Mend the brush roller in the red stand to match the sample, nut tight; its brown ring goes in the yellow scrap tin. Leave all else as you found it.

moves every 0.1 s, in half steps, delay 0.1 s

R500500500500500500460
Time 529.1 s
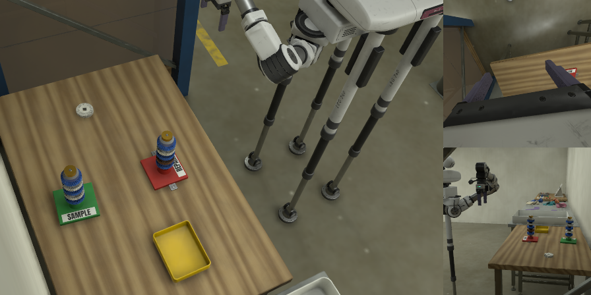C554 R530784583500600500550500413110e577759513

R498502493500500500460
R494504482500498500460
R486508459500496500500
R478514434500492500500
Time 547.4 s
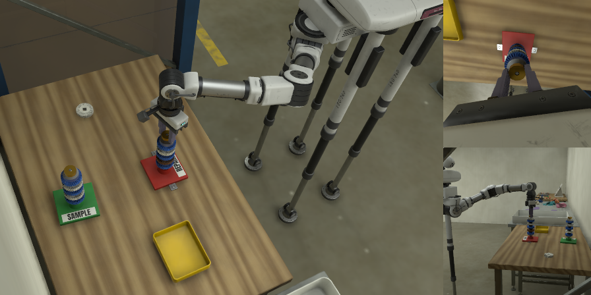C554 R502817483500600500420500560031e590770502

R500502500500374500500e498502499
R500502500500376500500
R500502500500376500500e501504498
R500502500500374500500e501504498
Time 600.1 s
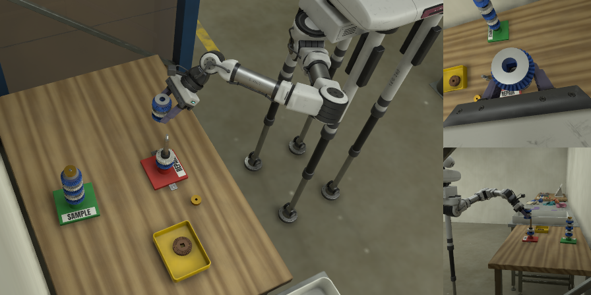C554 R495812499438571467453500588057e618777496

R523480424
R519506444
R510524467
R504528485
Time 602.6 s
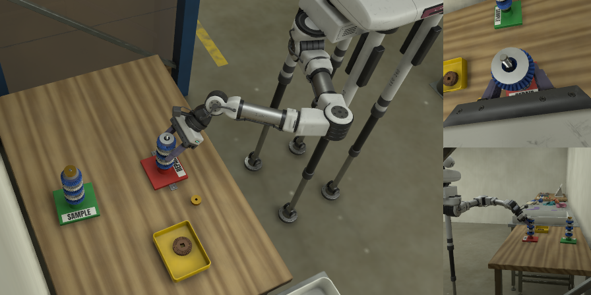C554 R500836482438571466453500588057e626794493

hold
R500502500500500500527
hold
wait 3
R500500500
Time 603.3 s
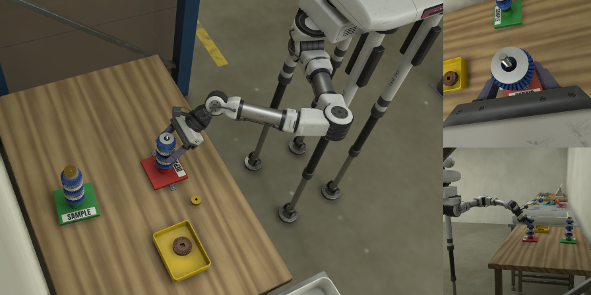C554 R500837482438571466453500588077e626794493

hold
hold
R506500502
R517500508
R536500515501500498500
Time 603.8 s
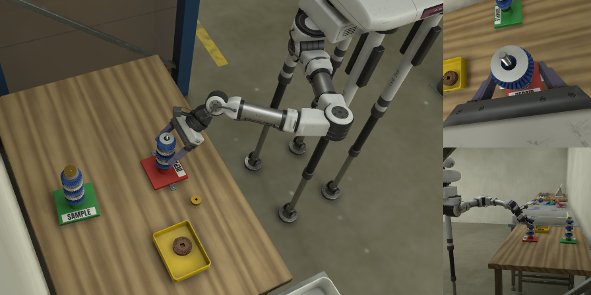C554 R501837482438571466453500588084e627794493

R560500524502496497500
R576500516506486492468
R582500496509472485500
R576504468518458476500
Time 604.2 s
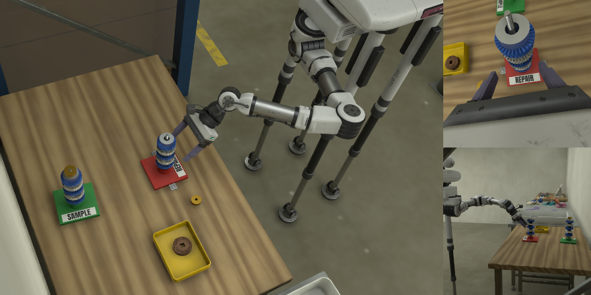C554 R514837486443574465447499585084e636793495

R567510443526446470500
R554520431532438469500
R541532428536434470500
R529542431540432475500
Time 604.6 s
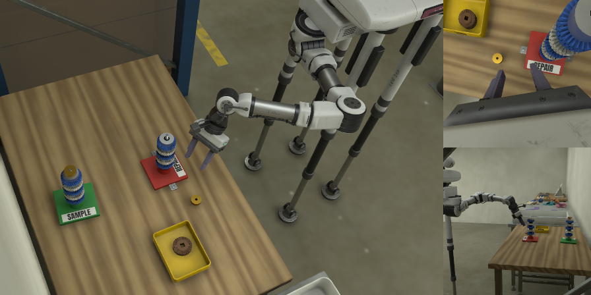C554 R526839476469588463422499562052e634786496

R518550435543434480500
R510554442541438486500
R503554447537442491500
R500544457531452496500
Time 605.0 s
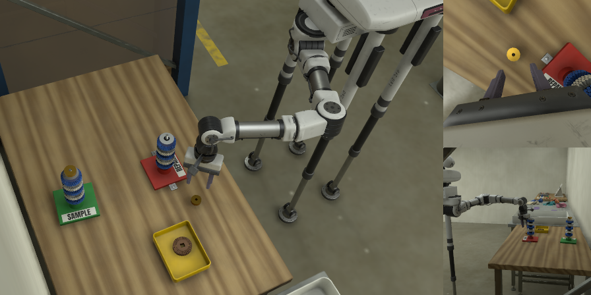C554 R530850461498599487401500515052e620790493

R498532470521468499500
R499516484510484500500
R499506494503494500500
R500500497500498500500
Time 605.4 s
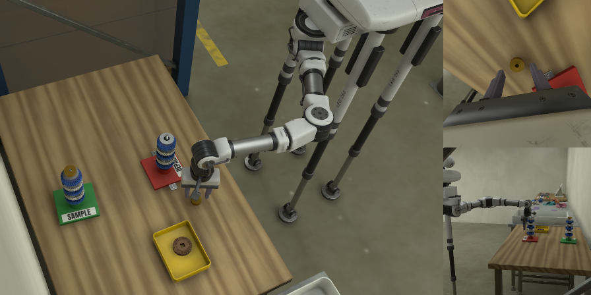C554 R530856456500600500400500494052e612796492

hold
hold
R500508500
R501516498499500502491
R501528498
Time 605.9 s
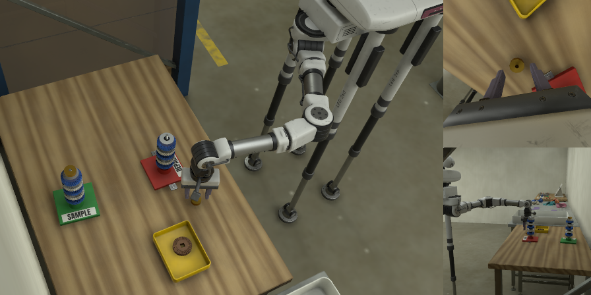C554 R530856456500600500400500494052e612796492

R500532500
R500530500
R498522499
R500512500
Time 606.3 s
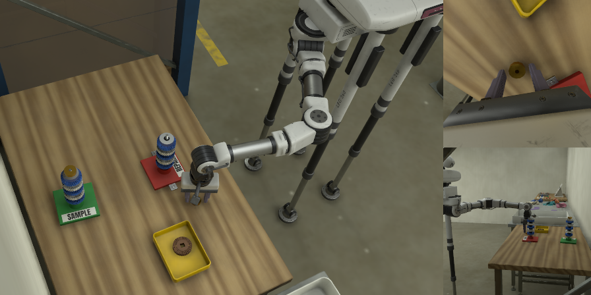C554 R530861456500600500400500494048e612799492

hold
hold
R501500498500500500484
hold
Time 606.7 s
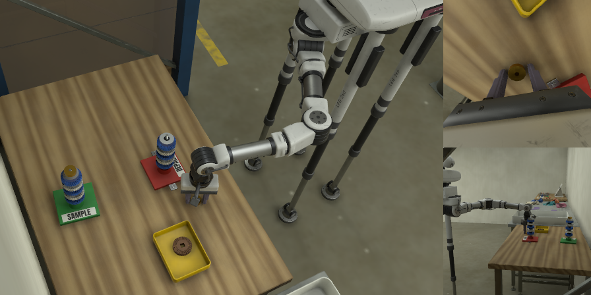C554 R530864456500600500400500494043e612800492

R500500500
hold
R500500500500500500492
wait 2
R500488500
R500470500
R498442503500496500500
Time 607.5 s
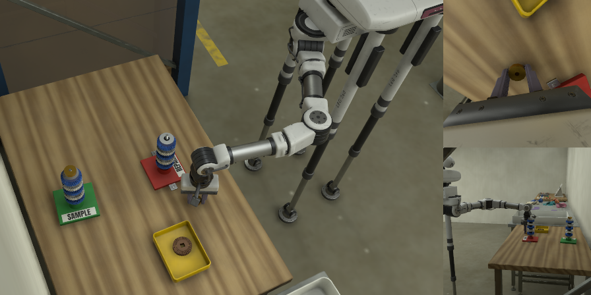C554 R530863456500600500400500494033e612799492

R494418505500490500500
R486402515500478500500
R478396521500464500500
R471396528501452498500
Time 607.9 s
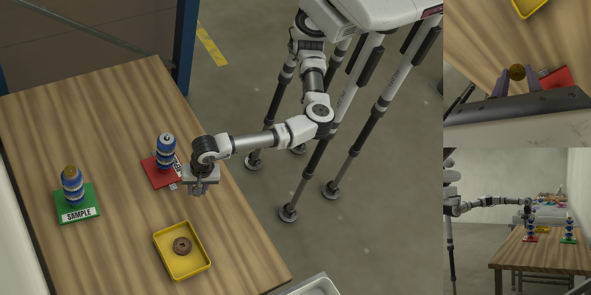C554 R529850456500600500401499489033e612791493

R466398534501444498500
R462402539500440500500
R458404541500438500500
R452412549500436500500
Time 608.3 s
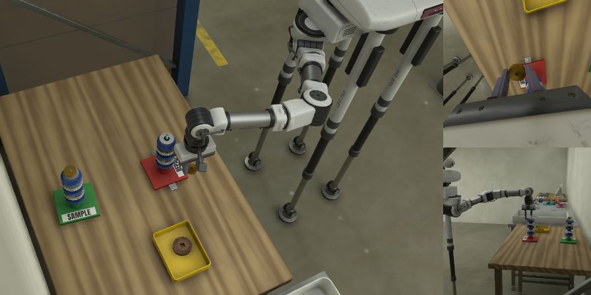C554 R522827464500600500413500450033e606780495

R444424555500434500500
R439442562500436500500
R439460562500442500500
R448484551500456500500
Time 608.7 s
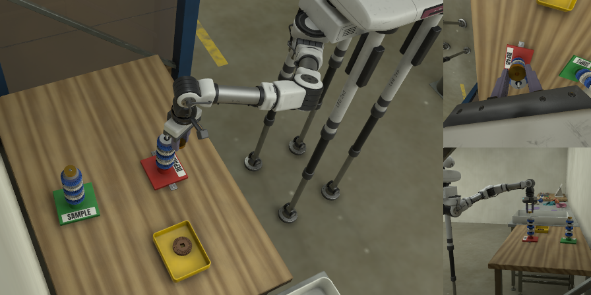C554 R512812473500600500440500420032e596770500

R463504534500470500500
R481518518500484500500
R494524508
R500518500502498501500
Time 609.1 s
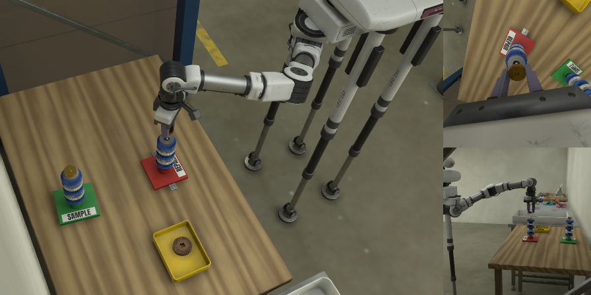C554 R502810483500600500466500406033e589768503

hold
R500500500500500500500
hold
hold
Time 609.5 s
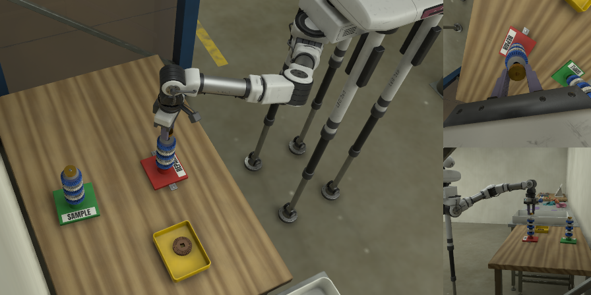C554 R502812483500600500467500406033e589769502

R499504502
R499506502
R499508502
R500508500
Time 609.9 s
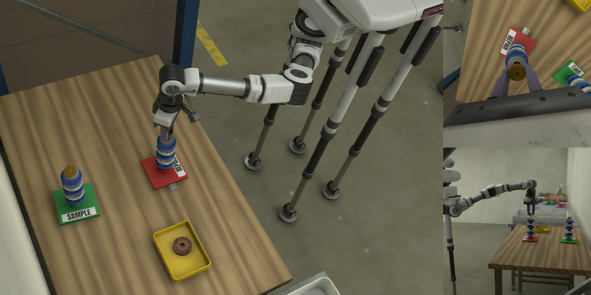C554 R502813483500600500467500406033e589769502

R500510500
R500510500
R500510500
R502510501
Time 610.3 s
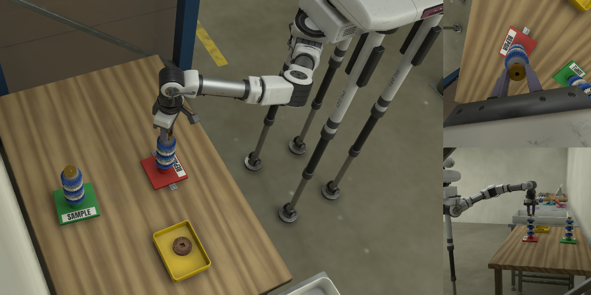C554 R502815483500600500467500406032e590770502

R502508501
R500508500
hold
hold
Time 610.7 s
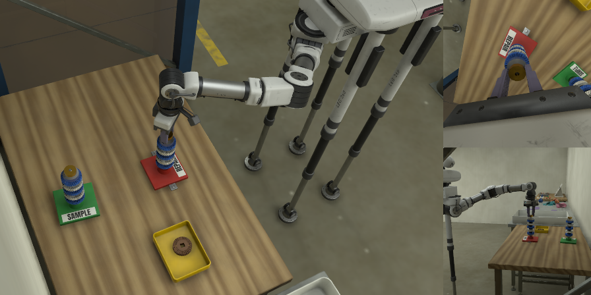C554 R502817483500600500467500406033e590771501

R500502500500524500500
R500502500500552500500
R500502500500584500500
R499502502500606500500
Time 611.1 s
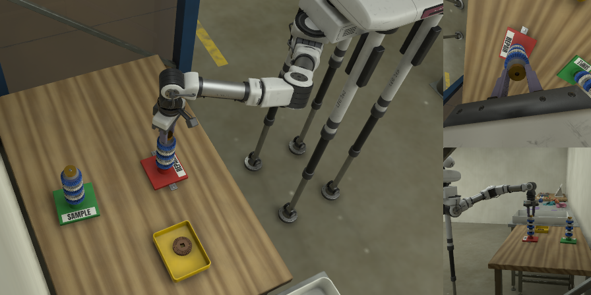C554 R502817483500600500451500413032e590772501

R499502502500618500500
R499502502500622500500e496524492
R500502500500622500500
R500502500500622500500
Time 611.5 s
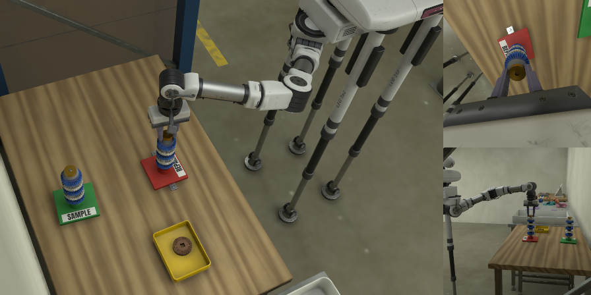C554 R502817483500600500403500474032e590775500

R500502500500622500500
R500502500500622500500
R500502500500620500500
R500502500500620500500
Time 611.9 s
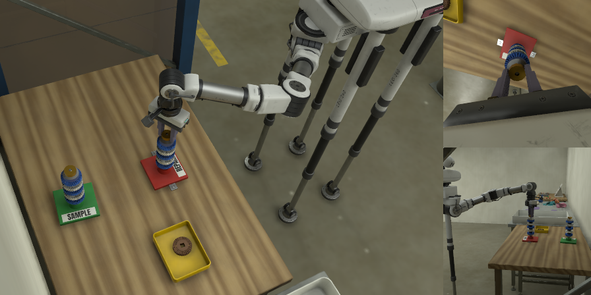C554 R502817483500600500418500557031e589778499

R500502500500622500500
R500502500500622500500
R500502500500622500500e502494501
R500502500500622500500
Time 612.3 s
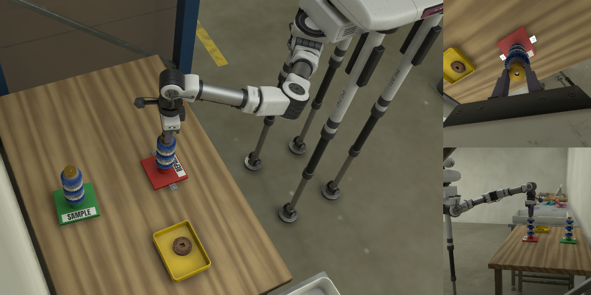C554 R502817483500600500490500600031e589780499

R500502500500622500500
R500502500500622500500
R500502500500620500500
R500502500500620500500
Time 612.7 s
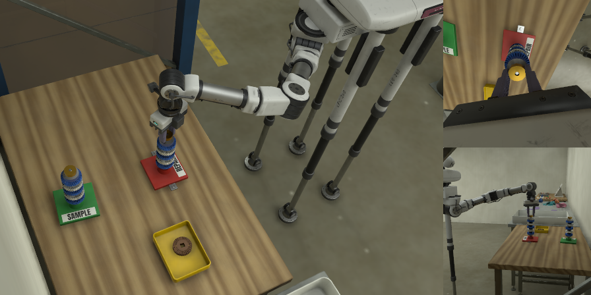C554 R502817483500600500570500572031e589780499

R500502500500622500500e503488502
R500502500500622500500
R500502500500622500500
R500502500500622500500
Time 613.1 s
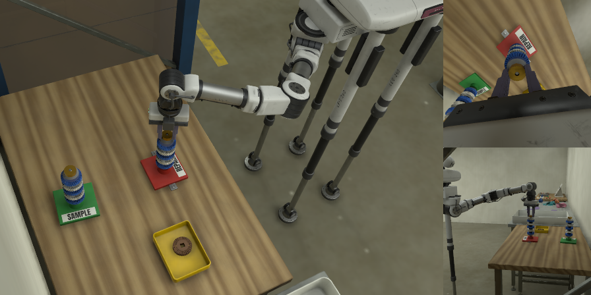C554 R502817483500600500600500494031e589779499

R500502500500622500500
R500502500500618500510
R500502500500598500500
R500502500500572500500
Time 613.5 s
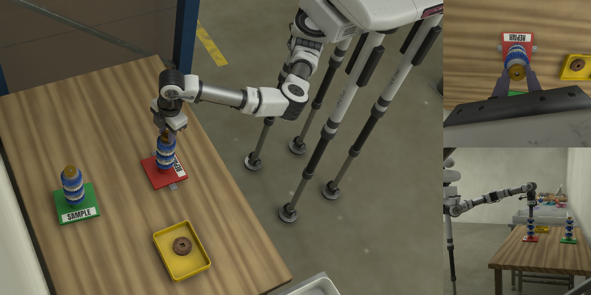C554 R502817483500600500560500420031e588781498

R500502500500538500500
R500498500500514500500
hold
hold
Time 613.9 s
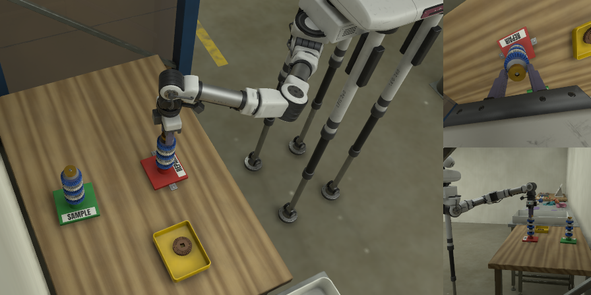C554 R502818483500600500531500405041e588782498

hold
hold
R500500500500474500500
R500500500500444500500
R500500500500410500500
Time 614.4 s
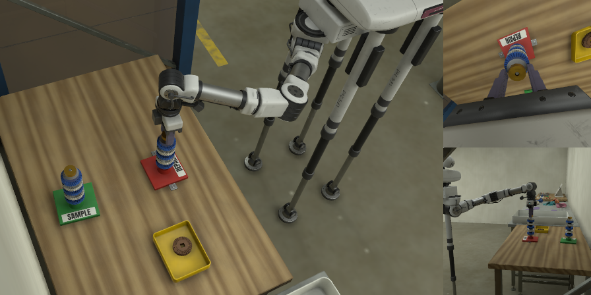C554 R502817484500600500542500409041e588782498

R500500500500388500500
R500502500500378500500
R500502500500376500500
R500500500500374500500
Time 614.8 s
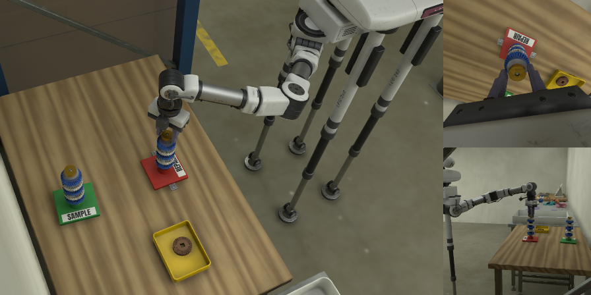C554 R502818484500600500594500465041e589780499

R500498500500374500500
R500500500500376500500
R500500500500376500500
R500500500500374500500
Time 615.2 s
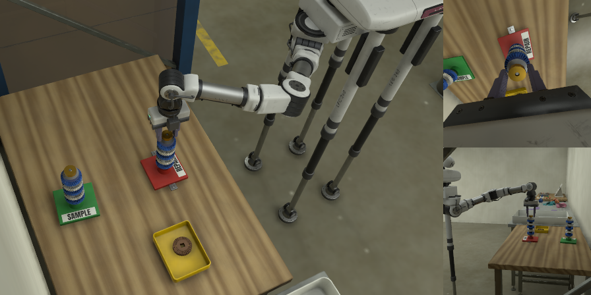C554 R502817484500600500586500551041e589778499

R500500500500374500500
R500500500500374500500
R500500500500376500500
R500500500500376500500
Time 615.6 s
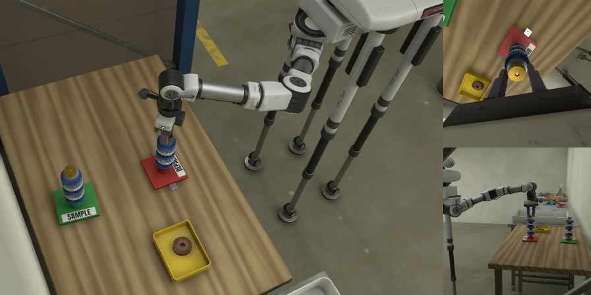C554 R502817483500600500513500599041e589775500

R500500500500374500500
R500500500500374500500
R502500501500376500500
R500500503500376500500
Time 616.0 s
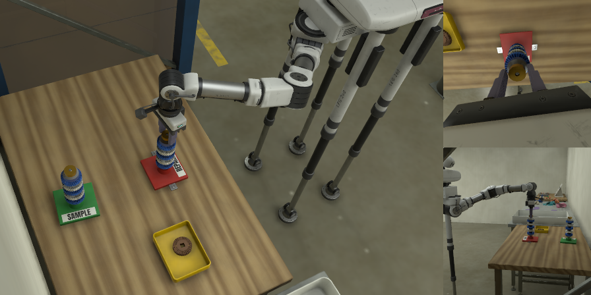C554 R502817483500600500431500573041e590771501

R500500500498374499500
R498500499500374500500e499490504
R500500500500374500500e500498500
R500500500500376500500
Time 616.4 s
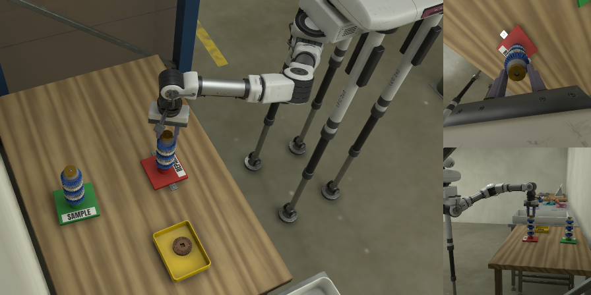C554 R502817484500600500400500492041e590768502

R500500500500376500500e498504499
R500500500500374500500
R501502498500378500486
R500498500500398500500
